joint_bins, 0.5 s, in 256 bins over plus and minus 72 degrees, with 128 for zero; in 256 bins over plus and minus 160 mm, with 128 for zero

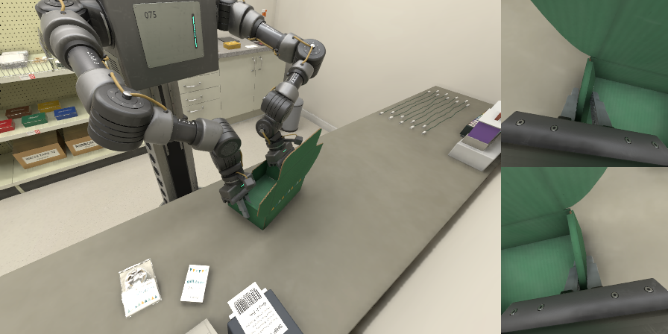R joints 77 10 -113 88 -54 -37 -24, 573 -72 32, 46 4 -89, 12 -99 1, 9. L joints 76 17 -110 96 -67 -47 -6, 562 152 48, 50 11 -86, 13 -99 -5, 23. Torso joints 869. Camera 883 -397 630, -52 54 -66, 69 72 4

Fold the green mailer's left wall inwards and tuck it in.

128 128 128 128 128 128 128 14 128 143 128 139 155 129 104 0 128
